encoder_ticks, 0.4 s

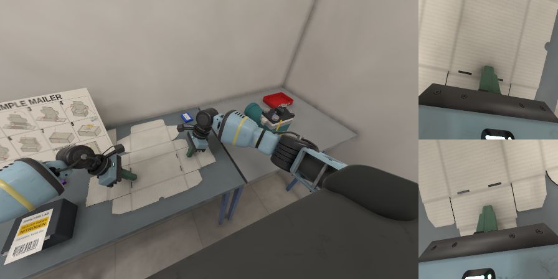R joints 80 23 -59 69 76 -76 124, 592 -106 798, 2 44 -90, 100 0 2, 0. L joints 95 35 -89 76 -82 59 -55, 570 142 798, 1 -44 -90, -100 -1 -1, 0. Torso joints 425. Base. Camera 176 -31 1334, 63 -27 -73, -39 -92 0
2959,2311,1379,2828,2913,1186,3455,0,3129,2441,1038,2916,1116,2724,1423,0,425,0,0,2048

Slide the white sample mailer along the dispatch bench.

2910,2396,1367,2985,2911,1195,3526,0,3122,2482,1012,3051,1057,2688,1530,0,425,0,0,2048
